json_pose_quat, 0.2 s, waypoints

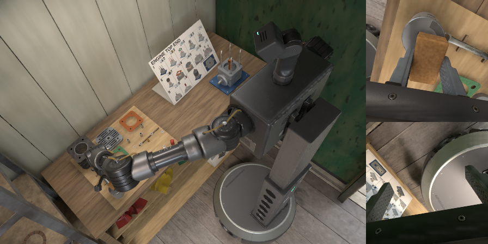R 107 -324 538, 0 0 -100, -97 26 0, 110. L 414 643 949, -1 0 -100, 97 26 0, 39. Base. Camera -280 655 2332, 44 -29 -85, -67 -74 -9
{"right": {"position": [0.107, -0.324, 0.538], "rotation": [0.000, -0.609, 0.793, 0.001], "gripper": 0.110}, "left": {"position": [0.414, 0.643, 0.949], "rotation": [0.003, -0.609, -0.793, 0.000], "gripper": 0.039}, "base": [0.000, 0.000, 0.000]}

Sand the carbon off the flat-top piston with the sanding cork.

{"right": {"position": [0.107, -0.323, 0.538], "rotation": [-0.001, -0.609, 0.793, 0.000]}, "left": {"position": [0.405, 0.679, 0.944], "rotation": [0.000, -0.608, -0.794, 0.001], "gripper": 0.030}, "base": [0.000, 0.000, -0.001]}
